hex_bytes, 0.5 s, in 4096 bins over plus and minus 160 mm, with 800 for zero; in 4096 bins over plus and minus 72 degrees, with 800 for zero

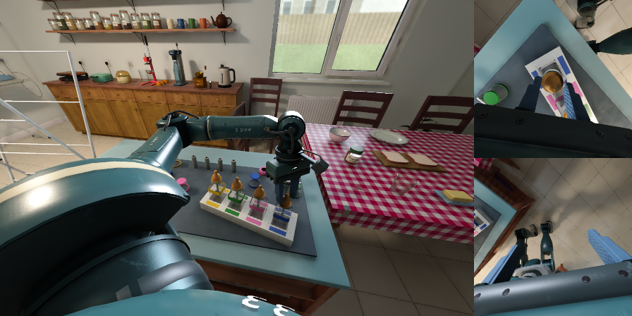R 453 55 -35, 0 100 0, 69 0 -72, 110. L 144 366 312, 8 98 -19, -92 0 -39, 37. Base. Head 46 36. Camera 531, 0 59 81, 100 0 0

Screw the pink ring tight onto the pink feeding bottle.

80080080080080080000050A6DB67E8007AE7E6A92800800800800800
